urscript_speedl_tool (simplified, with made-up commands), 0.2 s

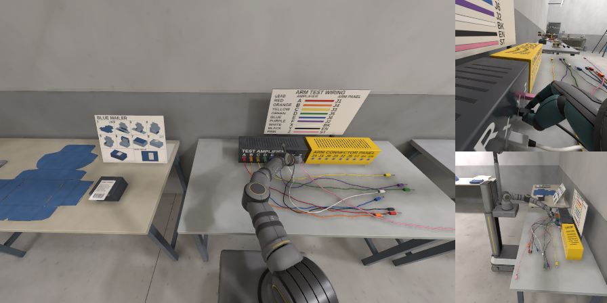R 394 705 652, 11 74 66, 99 0 -17, 0, tips 10 30 103, 13 48 106, 6 38 52. Base. Camera 761, 0 70 72, 100 0 0

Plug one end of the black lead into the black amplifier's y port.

speedl(in_tool([-0.003, 0.003, -0.002, 0.04, 0.03, -0.04]), a=5)
rq_move(255)
set_thumb([-0.028, -0.082, 0.043])
set_index([-0.021, 0.096, 0.062])
set_middle([0.000, 0.000, 0.000])
set_base([0.000, 0.000, 0.00])
